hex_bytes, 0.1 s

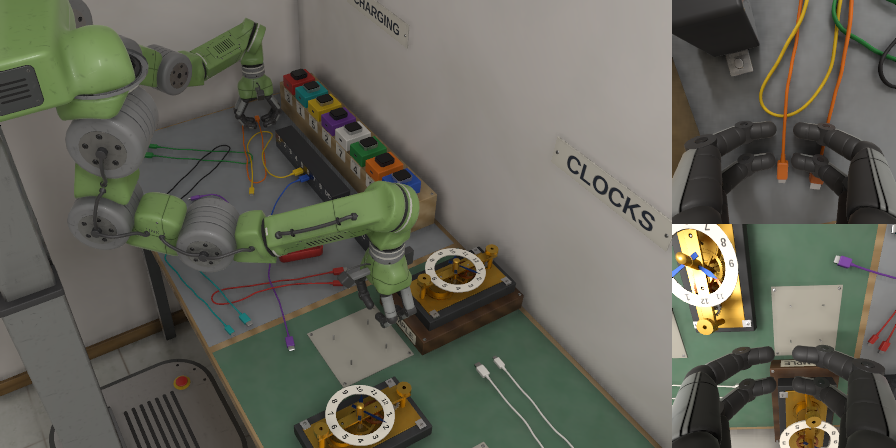R 80 1020 876, 0 100 1, -49 -1 87, 16, tips 18 -16 130, 18 16 130, -18 16 131, -18 -16 131. L -217 1162 1664, 4 99 -16, -97 -1 -26, 16, tips 18 16 131, 18 -16 131, -18 -16 130, -18 16 131. Base. Camera 1966, 0 68 74, 100 1 0

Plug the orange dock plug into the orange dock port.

800800800800800800DE48008008008008008008008008008008008007FE7FB8128007F080FE05800800800800800800800800800800800800800800800
